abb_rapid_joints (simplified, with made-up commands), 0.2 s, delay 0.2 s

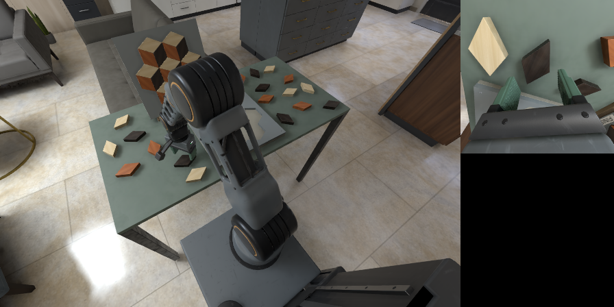R joints -6 30 113 0 37 61, 480 43 899, 1 0 -100, 82 57 1, 68. Torso joints 513. Base. Camera 1 128 1530, 48 -31 -82, -54 -84 0
MoveAbsJ [-5.8,29.7,112.5,0.2,37.5,60.7], v10, fine, tool0;
g_MoveTo 68.1;
Set_torso [512.7];
Set_base [0.0,0.0,0.0];

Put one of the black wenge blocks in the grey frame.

MoveAbsJ [-8.6,32.9,110.7,0.0,36.0,69.0], v80, fine, tool0;
